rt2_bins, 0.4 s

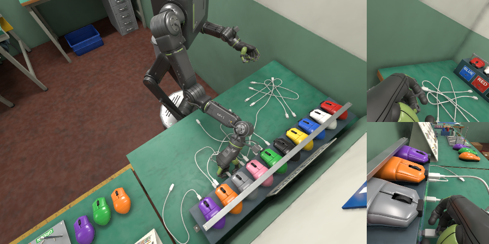R 483 -576 38, 40 -38 -83, -68 -73 1, 14, tips 17 27 106, 18 68 107, 6 43 74, -10 40 65, -21 39 59. L 402 72 95, 50 -72 -47, -82 -57 0, 10, tips 17 -29 106, 17 -65 108, 6 -43 74, -10 -40 66, -21 -39 59. Base. Camera 408 -801 855, -24 42 -87, 91 41 -5

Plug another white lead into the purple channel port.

0 116 134 123 128 127 156 219 128 128 128 128 127 128 128 128 128 128 128 128 128 128 128 128 128 128 128 128 128 229 128 128 128 128 128 128 128 128 128 128 128 128 128 128 128 128 128 128
